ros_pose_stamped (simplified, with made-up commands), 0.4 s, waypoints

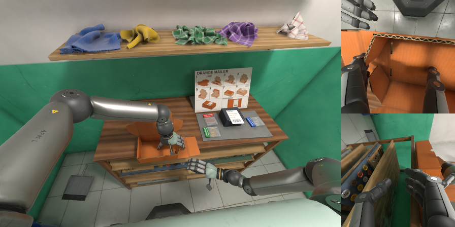R 373 -157 750, 42 88 -21, 10 19 98, 30, tips 0 -25 145, 23 24 147, 0 23 147, -23 24 147. L 479 -56 827, 7 -14 -99, -1 99 -14, 126, tips 0 78 145, 23 -73 147, 0 -75 147, -23 -75 147. Base. Head -7 48. Camera 130 -12 1506, 66 -8 -74, -12 -99 0
right_pose: {position: {x: 0.3731, y: -0.1574, z: 0.7500}, orientation: {x: 0.174, y: 0.759, z: 0.613, w: 0.136}}
right_gripper: {position: 0.0295}
right_thumb: {thumb_x: 0.0000, thumb_y: -0.0245, thumb_z: 0.1450}
right_index: {index_x: 0.0230, index_y: 0.0235, index_z: 0.1470}
right_middle: {middle_x: 0.0000, middle_y: 0.0227, middle_z: 0.1468}
right_ring: {ring_x: -0.0230, ring_y: 0.0236, ring_z: 0.1470}
left_pose: {position: {x: 0.4787, y: -0.0557, z: 0.8270}, orientation: {x: -0.006, y: 0.997, z: -0.069, w: 0.037}}
left_gripper: {position: 0.1261}
left_thumb: {thumb_x: 0.0000, thumb_y: 0.0776, thumb_z: 0.1447}
left_index: {index_x: 0.0230, index_y: -0.0733, index_z: 0.1467}
left_middle: {middle_x: 0.0000, middle_y: -0.0749, middle_z: 0.1467}
left_ring: {ring_x: -0.0230, ring_y: -0.0752, ring_z: 0.1465}
base: {forward: 0.0000, left: 0.0000, turn_left: 0.000}
head: {pan: -0.118, tilt: 0.837}

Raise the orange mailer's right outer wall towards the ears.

right_pose: {position: {x: 0.3744, y: -0.1579, z: 0.7491}, orientation: {x: 0.174, y: 0.759, z: 0.613, w: 0.135}}
right_thumb: {thumb_x: 0.0000, thumb_y: -0.0242, thumb_z: 0.1451}
right_index: {index_x: 0.0230, index_y: 0.0232, index_z: 0.1469}
right_middle: {middle_x: 0.0000, middle_y: 0.0228, middle_z: 0.1467}
right_ring: {ring_x: -0.0230, ring_y: 0.0233, ring_z: 0.1470}
left_pose: {position: {x: 0.4799, y: -0.0564, z: 0.8248}, orientation: {x: -0.003, y: 0.998, z: -0.059, w: 0.035}}
left_thumb: {thumb_x: 0.0000, thumb_y: 0.0715, thumb_z: 0.1474}
left_index: {index_x: 0.0230, index_y: -0.0745, index_z: 0.1465}
left_middle: {middle_x: 0.0000, middle_y: -0.0743, middle_z: 0.1464}
left_ring: {ring_x: -0.0230, ring_y: -0.0744, ring_z: 0.1461}
base: {forward: -0.0001, left: 0.0002, turn_left: 0.001}
